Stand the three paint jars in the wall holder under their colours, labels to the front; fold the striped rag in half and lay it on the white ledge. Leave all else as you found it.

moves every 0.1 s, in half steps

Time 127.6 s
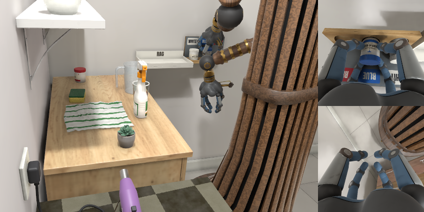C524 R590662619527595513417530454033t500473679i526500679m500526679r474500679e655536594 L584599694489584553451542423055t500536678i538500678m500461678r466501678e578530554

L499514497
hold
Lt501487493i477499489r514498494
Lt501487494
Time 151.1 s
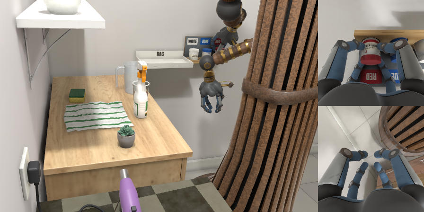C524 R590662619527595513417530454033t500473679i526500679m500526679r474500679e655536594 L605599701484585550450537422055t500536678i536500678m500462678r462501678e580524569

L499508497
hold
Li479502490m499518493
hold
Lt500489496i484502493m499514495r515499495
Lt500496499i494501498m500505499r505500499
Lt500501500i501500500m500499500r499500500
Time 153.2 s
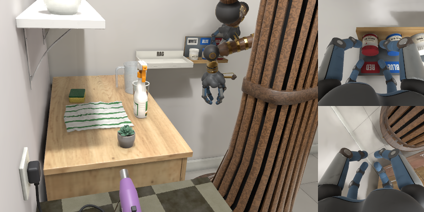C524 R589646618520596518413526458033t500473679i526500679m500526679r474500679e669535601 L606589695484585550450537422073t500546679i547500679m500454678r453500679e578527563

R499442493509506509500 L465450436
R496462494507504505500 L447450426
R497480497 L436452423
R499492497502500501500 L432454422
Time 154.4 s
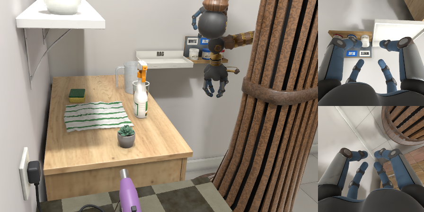C524 R589637617516596523411524462033t500473679i526500679m500526679r474500679e675534605 L565560648479585548455536418073t500546679i547500679m500454678r453500679e554536519

L427464422498490505500e467494442
L431464424499486506500
L441468430499486506500
L452472441499486506500
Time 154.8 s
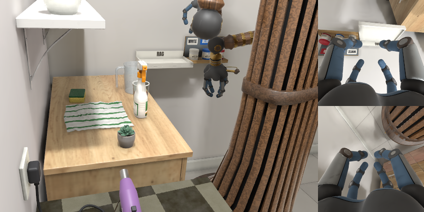C524 R589637617516596523411524462033t500473679i526500679m500526679r474500679e675534605 L551552631473584546461534415073t500546679i547500679m500454678r453500679e547534506

L464478458498488505500
L477486472498492505500
L489494486
hold
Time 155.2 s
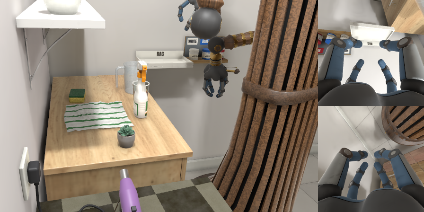C524 R589637617516596523411524462033t500473679i526500679m500526679r474500679e675534605 L545549625468584544465532412073t500546679i547500679m500454678r453500679e546534502

hold
L503500499500498500500
hold
L502498496
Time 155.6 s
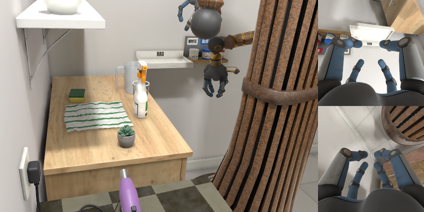C524 R589637617516596523411524462033t500473679i526500679m500526679r474500679e675534605 L545549625467584543465532412073t500546679i547500679m500454678r453500679e546534502

hold
B500500506
B500501515
B500502526
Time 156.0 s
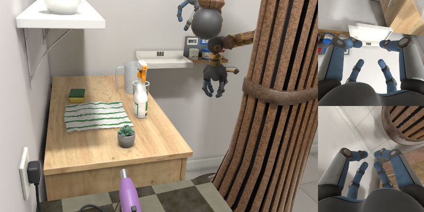C524 R587637617516596523412524460033t500473679i526500679m500526679r474500679e673534606 L543549623466584543467532411073t500546679i547500679m500454678r453500679e547534501

B500503537
L499500497 B501504547
B501504555
B500504562
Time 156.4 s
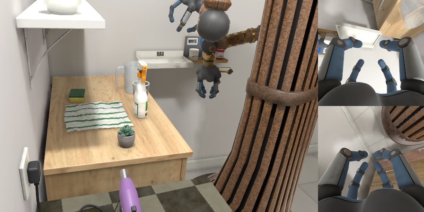C524 R575637611512596525418524448033t500473679i526500679m500526679r474500679e662534612 L531549611461584538480532407073t500546679i547500679m500454678r453500679e551534491

B500505569
B500506574
B500506577
B500506578
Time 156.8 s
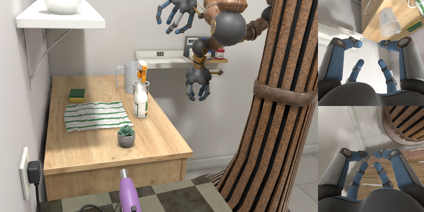C524 R561637600508596527429524434033t500473679i526500679m500526679r474500679e644534618 L518549592455584530497532405073t500546679i547500679m500454678r453500679e562534476

B501506579
B500506577
B500505574
B500505569
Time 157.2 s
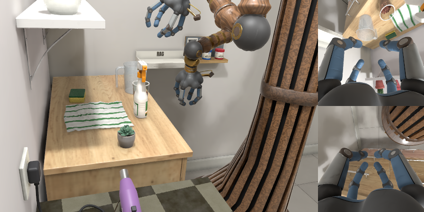C524 R544637581500596528449524417033t500473679i526500679m500526679r474500679e622534620 L505549562449584517522532408073t500546679i547500679m500454678r453500679e576534463

B501504564
B500504556
B500504548
B500503538
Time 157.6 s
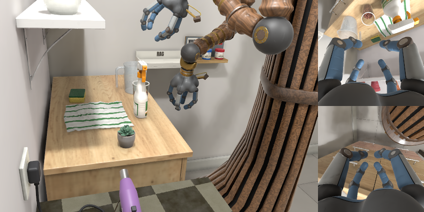C524 R537637567495596528464524410033t500473679i526500679m500526679r474500679e607534619 L501549541446584508538532413073t500546679i547500679m500454678r453500679e588534455

B501502528
B500501517
hold
hold
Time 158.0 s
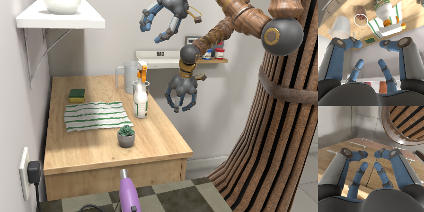C524 R535637562494596528469524408033t500473679i526500679m500526679r474500679e602534618 L500549534446584505543532416073t500546679i547500679m500454678r453500679e593534453

B500500500
R502504501 L502504501
R501518498e499518497 L503518499e500518500
R501534498e499536497 L503534499e500536500
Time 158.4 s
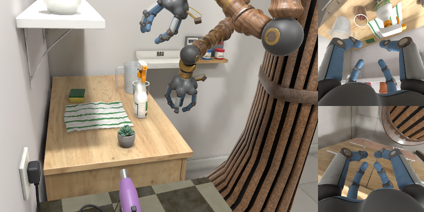C524 R535639562494596527469524408033t500473679i526500679m500526679r474500679e601535617 L501551534446584504543532416073t500546679i547500679m500454678r453500679e593535453

R503546499e501544498 L501546498e501544498
R502548501e499542497 L500548500e502540496
R500544500e499540497 L503544499e501540498
R501538498e501540498 L504538500e500540500
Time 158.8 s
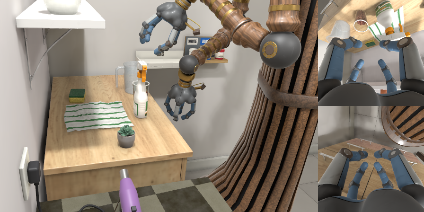C524 R535650562494596527469524408033t500473679i526500679m500526679r474500679e601544617 L500561534446584504543532416073t500546679i547500679m500454678r453500679e593544453

R503532499e501540503 L504532500e498542504
R503518499e499532506 L502518501e497534507
hold
hold
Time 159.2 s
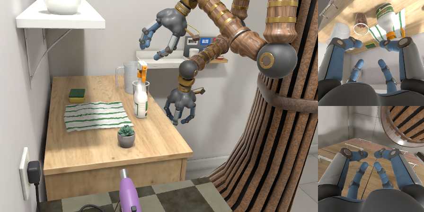C524 R535654561494596527469524408033t500473679i526500679m500526679r474500679e601551618 L500566534446584505543532416073t500546679i547500679m500454678r453500679e593551453

hold
L503500499
Rt500499500i502500500m500502500r499500500 Lt500499500i499500500
R496488498t500495500i506500500m500506500r495500500 L496494494501498498500t500494500i494500500m500505500r506500500
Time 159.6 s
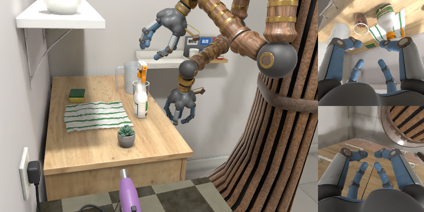C524 R535654562494596527469524408035t500473679i527500679m500527679r473500679e601551618 L500566534446584504543532416072t500546679i546500679m500454678r453500679e593550453

R491474496498502499500m500505500r495500500 L489490484504496495500t500489500i489500500m500511500r511500500
R482454492495504498500i504500500 L477484472506494492500t500489500i489500500r511500500
R474434490493504497500 L466478463507494490500t500495500i490500500m500511500r511500500
R467418490491506496500 L456474452508490486500t500495500i495500500m500504500r505500500
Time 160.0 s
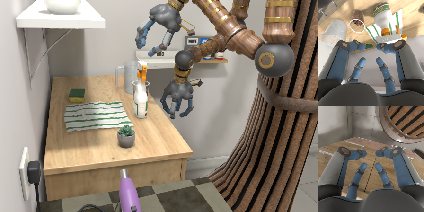C524 R530642560496597523468521408043t500469679i532500679m500531679r469500679e602551618 L495562527452587506549533419050t500535679i534500679m500466679r466500679e592551456

R464406488488506497500 L448476440509486484500i496500500m500504500r504500500
R459400488486504498500e497502497 L441484435510484483500t500497499i496500498m500503499r504500498
R456398491485502500500e493502495 L439494429510484483500t500499500i499500500m500500501r500499500
R453400492483502503500 L440506428508484482500t500498499i497500499m500502499r503500499
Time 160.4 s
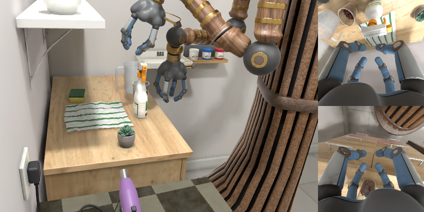C524 R521621557498599512465510407043t500469679i532500679m500531679r469500679e602551617 L482560512463592509562532428044t500532678i531500678m500467679r469500678e586553466

R453400492483502503500 L444522429507484484500t500494498i491500497m500509497r509500497
R448402494481502504500 L450538434506484487500t500501501i501500501m500500501r499500501
R442406494480502506500 L457552439505484489500t500502501m500498501
R432416490482500507500 L463562444504486491500r495500502
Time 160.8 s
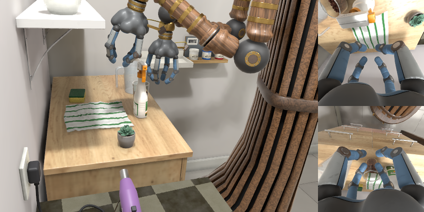C524 R509600555494600497464495407043t500469679i532500679m500531679r469500679e601552611 L471570498472596510573528438042t500531679i531500679m500469679r469500678e580553472

R423428486483500508500 L467570450502488495500
R415448480486502507500 L474578460502490496500
R410472476489502506500 L479584464502490496500
R408496470494502504500 L483584469500492496500
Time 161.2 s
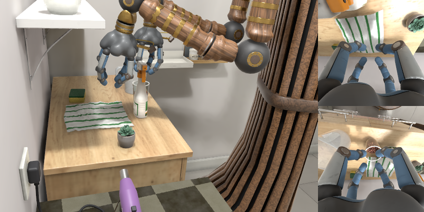C524 R489591550491599487464484408043t500469679i532500679m500531679r469500679e593552591 L466587489476597510579525444044t500532679i532500679m500468679r468500679e580553472

R407516468499504502500e440480379 L485584474499492497500
R409530464503504499500 L487584481497492497500
R411542458505504498500 L486586483498492495500
R412550461508506497500 L486582487498492490500
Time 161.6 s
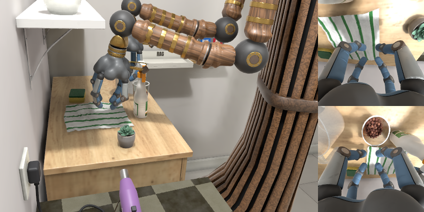C524 R470599541494599489461487409043t500469679i532500679m500531679r468500679e578546566 L462606484480598508583521449044t500532679i532500679m500468679r468500679e580553472

R415556460508506497500 L486574492495492487500
R420558463510506498500 L486558498493492486500
R426560465510506498500 L486542502493494486500
R434558466510504498500 L489528506494494484500
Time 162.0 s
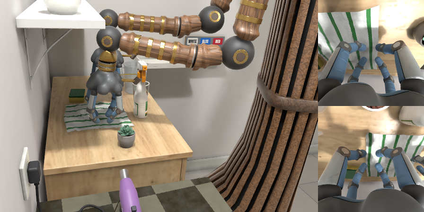C524 R452612533498600495457495410043t500469679i532500679m500531679r468500679e560535553 L459619484491600504588509453044t500532679i532500679m500468679r468500679e571552479

R444554469510504498500 L491518509494494484500
R456546476507504499500 L493512510494496489500
R472536485504502500500 L497514507495498491500
R486530492504502502500 L502518505
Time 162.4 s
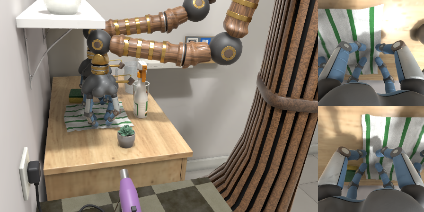C524 R443622528501600500455500411043t500469679i532500679m500531679r468500679e543524550 L457623485500600501589500455044t500532679i532500679m500468679r468500679e563550485

R497528497 L503518503
R503520499 L504514502e493496512
hold
R505504502 Li500501500
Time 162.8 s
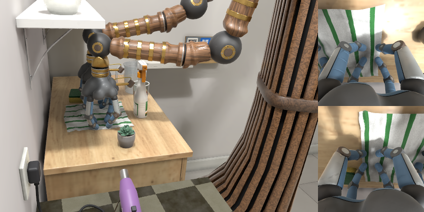C524 R443625528500600500455500411043t500469679i531500678m500531679r469500679e540522551 L458625485500600500589500455043t500531678i531499679m500468679r469500678e562550486

Lt500501501
Rm500501500 Lr499500501
Rt500504500i496500500m500496500r504500500 Lt500496500i495500500m500504500r504500500
hold
Rt500504500r504500500 Lt500496500i495500500m500504500r504500500
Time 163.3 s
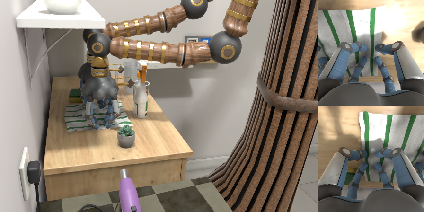C524 R443625528500600500455500411038t500472678i529500679m500529679r471500679e540522551 L457625485500600500589500455038t500528678i529500679m500470679r471500678e562550486

R503504503t500504500i496500500m500495500r504500500 L502504501t500496500i495500500m500504500r504500500
Rt500504500i496500500r504500500 Li495500500m500504500
Rt500504500i496500500m500495500r504500500 Lt500496501i495501500m500505500r504500501
Rt500504500i495499500m500495500r504500500 Lt500496501i494501500m499505500r504500501
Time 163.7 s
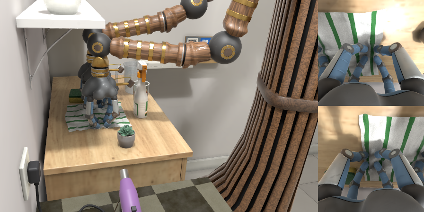C524 R443625528500600500455500411029t500477678i526501679m501525679r476500679e540522551 L457625485500600501589500455030t500524678i525499679m501474679r475500678e562550486

Rt500504500i495499500m499495500r504500500 Lt500496501i494501500m499505500r504500501
Rt500504500i500499500m499495500r504500500 Lt500495500i497501499m499505500r505500500
Rt500504501m500495500r505500501 Lt500495500i499501499m500505500r506500500
Rt500504500m500494499r505500500 Lt500494500m500506500r506500500
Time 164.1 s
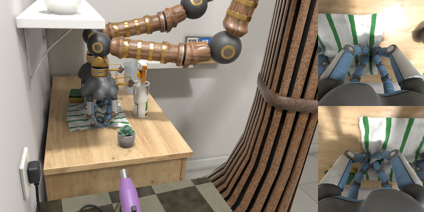C524 R443625528500600500455500411019t500481679i525501679m501520679r480500679e540522551 L457625485500600500589500455018t500517679i522499679m500479679r481500679e562550486

Rt500505500m499494500r505500500 Lt500495500m500506500r505500500
Rt500505500m499494500r505500500 Lt500495500m499506500r505500500
Rt500505500m498499499r505500500 Lt500495500m499500499r505500500
Rt500505500r506500500 Lt500494500r506501500
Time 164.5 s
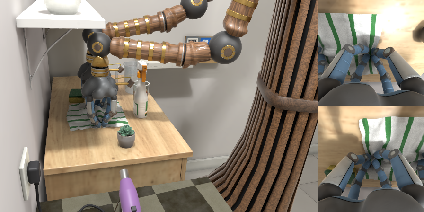C524 R443624528499600500455499411009t500487679i526500679m502516680r486500679e540522551 L457624485500600500589500455009t500512680i522499679m501483680r486499680e562550486

Rt500505500m498501499r506500499 Lt500495497i494501497m499508496r507501496
Rt500505500r503500500 Lt500484490i477501488m499525487r524502485
Rt500506499r500499499 Lt500474481i464501476m500538475r538502471
Rt500506497i493500497m500493497r509499496 Lt500471478i464500473m500537471r542503466
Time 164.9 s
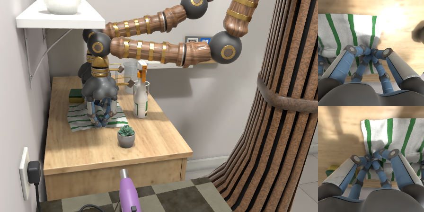C524 R443624528499600500455500411006t500491680i526500679m500517679r488502680e540522551 L457625485500600500589500455000t500509679i515501676m500491676r487497679e562550486

Rt500517489i476500488m500477487r525498484
Rt500525481i464500477m500464474r539498471
Rt500528478i466500475m499462469r542498465
Rt500527479i472500478m498463470
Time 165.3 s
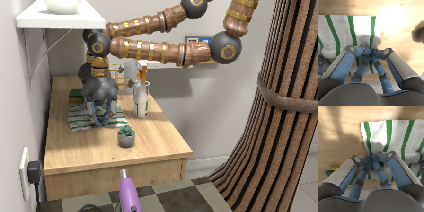C524 R443625528499600500455500411000t500495678i512500673m502513677r490503679e540522551 L457625485500600500589500455000t500509678i515501676m500491676r488497679e562550486

Ri473500480
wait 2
R504496500499500502500 L503494499499500502500
R503486497498500504500 L501484498498500504500
R502478495497500507500e520510489 L501478494499500508500
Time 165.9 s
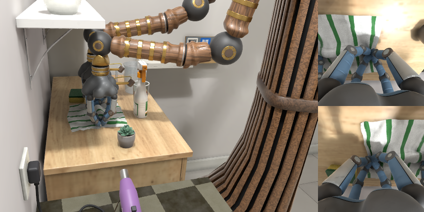C524 R442623527497600500455498411000t500495678i512500673m502513677r490503679e542524550 L457623484498600499589501455000t500509678i515501676m500491676r488497679e563550486

R501472494495500511500e527512488 L500474491497500512500
R503474493495498511500e527516494 L501474492496500514500
R501478494497498512500 L501476494496500514500
R498482495497500512500 L500482491497500512500
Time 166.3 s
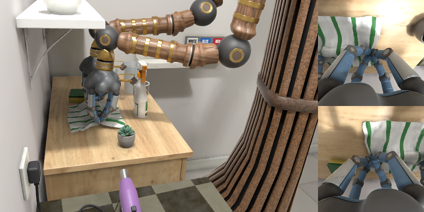C524 R442618525489599496456492411000t500495678i512500673m502513677r490503679e550528549 L456618482488599496589509455000t500509679i515501676m500491676r488497679e568552482

R499484493496500509500 L498484495498500510500
L501490498
L502496501
R503498503
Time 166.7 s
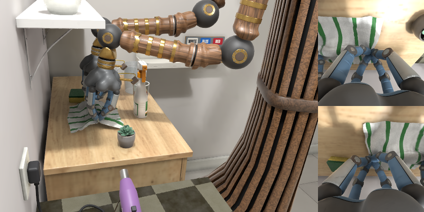C524 R441616524486599495456489411000t500495678i512500673m502513677r490503679e552529549 L456616481485599496588511455000t500509679i515501676m500491676r488497679e571552480

hold
hold
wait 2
L503500503
hold
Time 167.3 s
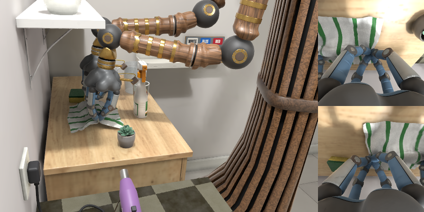C524 R442616525486599495456489411000t500495678i512500673m502513677r490503679e553530549 L456617482485599496588511455000t500509679i515501676m500491676r488497679e571552480

hold
hold
R504486495500500504500 L503484497498500504500
R506472487498500510500 L502470495497498507500
R507454484497502512500 L504452491495500511500
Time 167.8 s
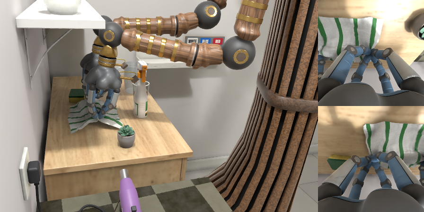C524 R441614523483598494456487411000t500495678i512500673m502513677r490503679e556531549 L456614481483598494588513455000t500509679i515501676m500491676r488497679e572552479

R509440484496502514500 L506438487494500513500
R508420492497500512500 L506420492497500512500
R506410501498500505500e516502489 L507408499
R508412512m498463471e506496487 L510410513499500502500
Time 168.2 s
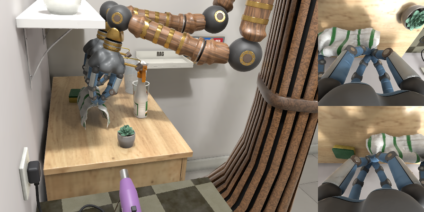C524 R443597521475597492457482412000t500495678i512500673m502513677r490503679e562534548 L457597479475597492587519454000t500509679i514501676m500491676r488497679e575553476

R514422524500502500500e506500496 L511422525499502502500
R527430538498508504500e523512508 L516430533498508504500
R541434545499514508500 L520434539499514508500
R558436556499522513500 L524436545497522512500
